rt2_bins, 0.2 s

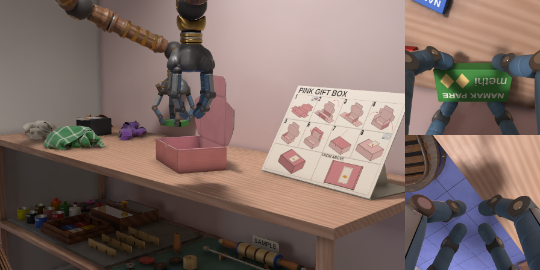R 520 -148 213, 0 0 -100, 56 -83 0, 32, tips 0 -26 179, 25 0 179, 0 26 178, -26 0 178. L 693 624 91, 1 0 -100, -99 10 -1, 79, tips 0 50 178, 50 1 178, -1 -48 178, -48 -1 178. Base. Camera 72 -1559 373, 32 94 -15, 95 -32 0

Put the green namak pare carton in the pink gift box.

0 128 128 128 128 128 128 214 128 128 128 128 128 128 128 128 128 128 128 128 117 102 144 127 128 149 172 128 128 128 128 128 128 128 128 128 128 128 128 128 128 128
